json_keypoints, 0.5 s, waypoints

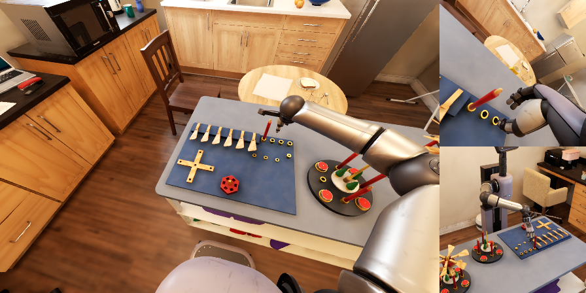R 620 -123 128, -1 0 -100, 96 -27 -1, 28, tips 13 19 104, 20 59 105, 5 59 105, -9 34 55. Base. Camera 123 16 607, 58 13 -81, 23 -97 0
{"arm": {"points": [620.4, -122.9, 248.1, 596.7, -116.4, 128.3, 642.5, -129.4, 127.9], "thumb": [13.0, 19.0, 104.4], "index": [19.6, 59.1, 105.0], "middle": [5.2, 59.2, 105.4], "ring": [-8.7, 34.0, 55.1]}, "base": [0.0, 0.0, 0.000]}

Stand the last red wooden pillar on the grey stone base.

{"arm": {"points": [627.3, -112.5, 244.6, 604.2, -105.6, 124.6, 650.3, -118.7, 124.5], "thumb": [13.0, 19.1, 104.4], "index": [19.5, 59.1, 104.9], "middle": [5.2, 59.3, 104.6], "ring": [-8.7, 33.7, 54.9]}, "base": [0.0, 0.3, 0.000]}
